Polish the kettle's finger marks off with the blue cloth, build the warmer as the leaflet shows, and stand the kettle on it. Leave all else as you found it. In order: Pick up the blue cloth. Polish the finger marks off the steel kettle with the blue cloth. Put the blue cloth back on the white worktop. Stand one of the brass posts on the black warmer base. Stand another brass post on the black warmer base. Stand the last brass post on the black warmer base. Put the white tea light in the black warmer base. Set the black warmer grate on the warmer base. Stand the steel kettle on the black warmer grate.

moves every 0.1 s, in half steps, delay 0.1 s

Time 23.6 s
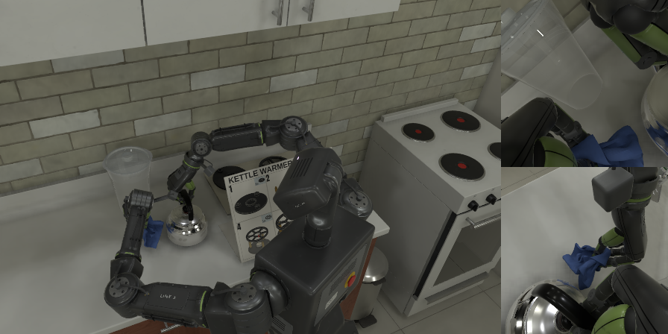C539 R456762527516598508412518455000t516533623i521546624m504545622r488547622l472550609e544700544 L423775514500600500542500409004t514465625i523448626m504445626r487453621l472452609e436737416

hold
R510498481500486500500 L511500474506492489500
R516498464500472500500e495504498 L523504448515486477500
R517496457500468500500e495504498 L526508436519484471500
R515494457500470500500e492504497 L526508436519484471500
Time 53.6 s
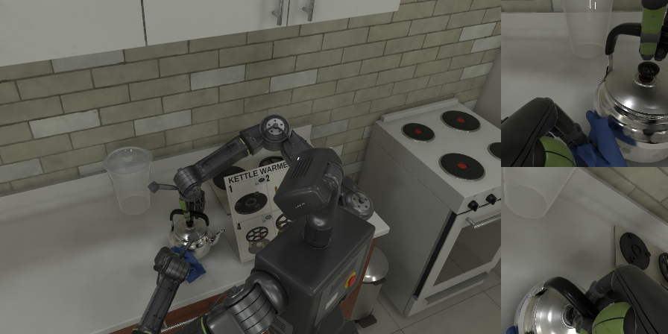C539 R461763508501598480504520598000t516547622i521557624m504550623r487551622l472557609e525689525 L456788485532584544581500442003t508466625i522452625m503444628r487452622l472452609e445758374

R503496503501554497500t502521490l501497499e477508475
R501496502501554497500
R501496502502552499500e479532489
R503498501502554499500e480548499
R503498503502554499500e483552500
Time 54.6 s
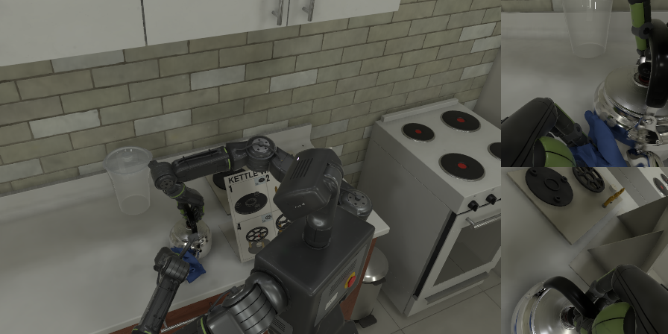C539 R460763510488599488584516553000t516546622i521557624m504550623r487551622l472558609e517705520 L456788485532584544581500442003t508466625i522452625m503444628r487452622l472452609e444758374

R506496500504500494500t500497500i500504500m500504500r500504500l500504500
R506496500507498491500t500490501i500508500m500508501r500512500l500505500
R507498502508498488500t499478501i500517500m500517502r500515500l499514500e483498472
R507498502506500489500t499480501i500513501r501511500e485490472
R505498502504500494500t499488500i500504500m500511501r500510500l500509500
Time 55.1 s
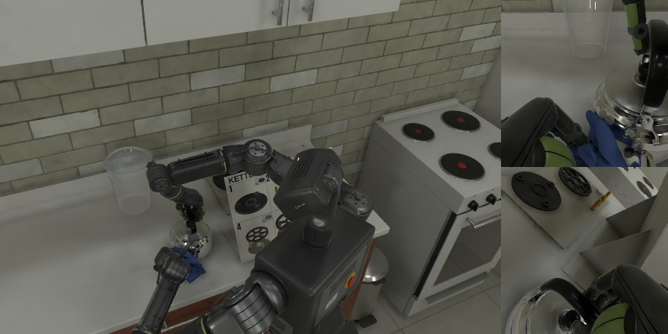C539 R461763510496600494585507553021t516531624i521571625m504563624r487564622l472568610e514704515 L456788485532584544581500442003t508466625i522452625m503444628r487452622l472452609e444758374

Rt500496500i500497500
hold
Rm500501500r500501500
R504500500501502502500 L505498502
R504508499501510504500 L507500508
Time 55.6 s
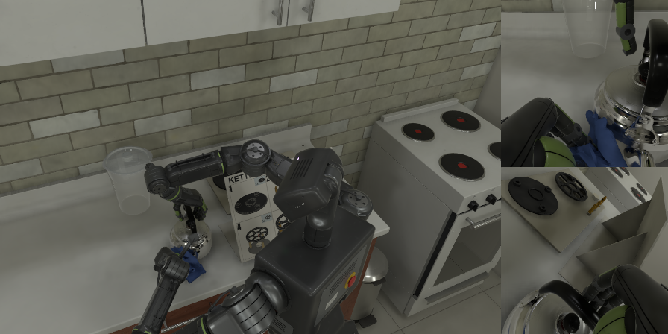C539 R461763511497600495585505553033t515523624i521571625m504570625r487572622l472574610e514703515 L456788485532584544581500442003t508466625i522452625m503444628r487452622l472452609e445758375

R503518501503514503500 L510502515
R503528501503510503500e494532500 L512502519501498502500
R504538500 L512504519
R504544500500500500500 L511504517498498501500
R504538500e496540500 L511502513498498501500
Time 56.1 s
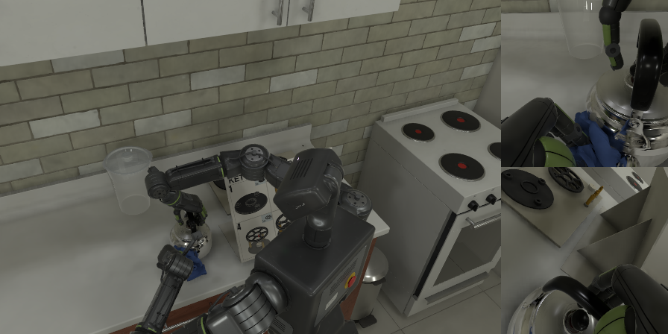C539 R461770511495600497588506547033t515523624i521571625m504570625r487572622l472574610e513710516 L458790489531584544582500442003t508466625i522452625m503444628r487452622l472452609e445762380

R501526497e497530499
Ri500502501m501502502 L502500506t509476493i498509496
Ri500503502m501504503 Lt509473491i498511495m502511495
Lt509470489i497512494m502512494
Ri500504502m500504503 Lt510468488i497513494
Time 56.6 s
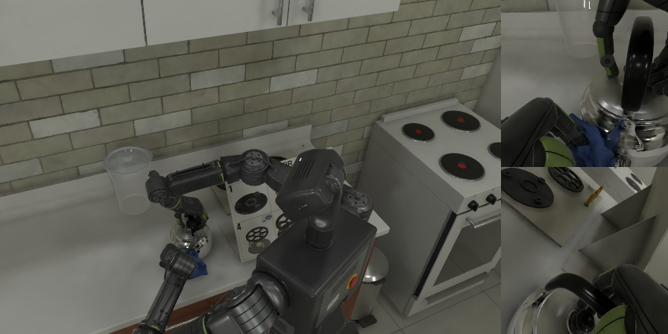C539 R461771511497600499588503547031t515523624i521569624m504569624r487572622l472574610e512712515 L459790490530585543582500443002t508466625i524454624m504444628r487452622l472452609e446762381

Ri500504502m500505503 Lt510467487i495511495m501513494
Lt510465486i495512494m501514493
Ri500505502m500505504 Lt512464485i499516492
Rm500506504 Lt511469489i500513494m500513494
Ri500506502m500507504 Lt510471490i498512495
